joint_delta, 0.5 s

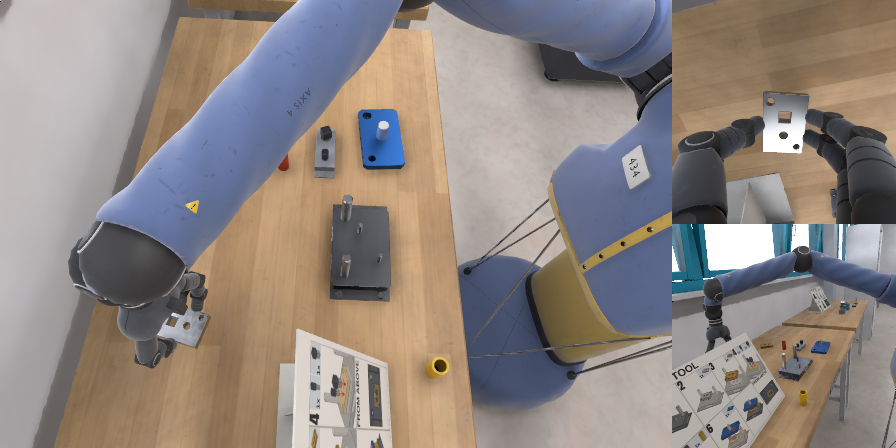R joints 116 -4 -127 60 -68 41 -93, 939 106 94, 1 0 -100, -38 -92 0, 50, tips 0 -36 176, 15 36 178, -15 36 178. Torso joints 559. Base. Camera 728 305 801, -8 -45 -89, -99 11 4

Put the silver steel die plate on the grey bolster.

R550614594724468420826485t500528491i500477494m500477494 B500500501
